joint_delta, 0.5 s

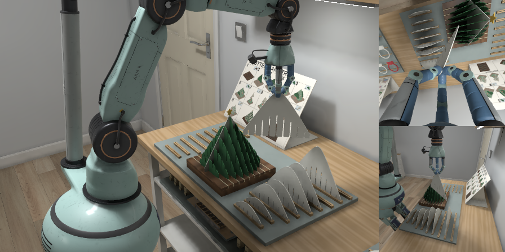R joints 11 13 83 1 76 -59, 477 -93 350, -1 -2 -100, 67 74 -2, 0, tips 0 -9 147, 6 5 146, -7 5 145. Torso joints 268. Base. Camera -313 -957 797, 43 79 -43, 86 -50 -5

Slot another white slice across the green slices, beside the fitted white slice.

R430423532483542353499t500509495i491493494m509494495 B500500500
